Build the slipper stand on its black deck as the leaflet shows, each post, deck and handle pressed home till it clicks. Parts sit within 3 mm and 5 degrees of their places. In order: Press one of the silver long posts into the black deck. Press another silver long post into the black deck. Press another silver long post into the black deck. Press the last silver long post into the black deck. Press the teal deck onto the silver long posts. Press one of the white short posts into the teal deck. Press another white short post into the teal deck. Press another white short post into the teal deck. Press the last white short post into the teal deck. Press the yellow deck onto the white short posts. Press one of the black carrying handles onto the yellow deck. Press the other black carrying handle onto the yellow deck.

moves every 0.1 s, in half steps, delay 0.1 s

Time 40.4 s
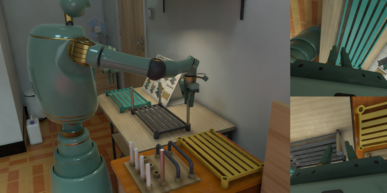C521 R551640587496600498540500408038e508576532 L438643696500600500592500539014e376571730

R486432465
R478448438
R471464417500502500500
R466478404
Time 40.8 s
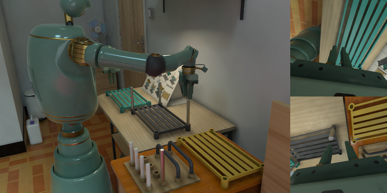C521 R547627578496600498540500408038e507570523 L438643696500600500592500539014e376571730

R463488401
R463494401501500502500
R463496401
R464498398500500500500
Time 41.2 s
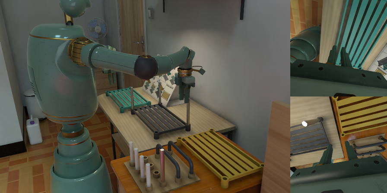C521 R540625556497600499539500408038e498566503 L437643696500600500592500539014e376571730

R465500400
R462500399500500500500
R462500399
R463502401500500500500
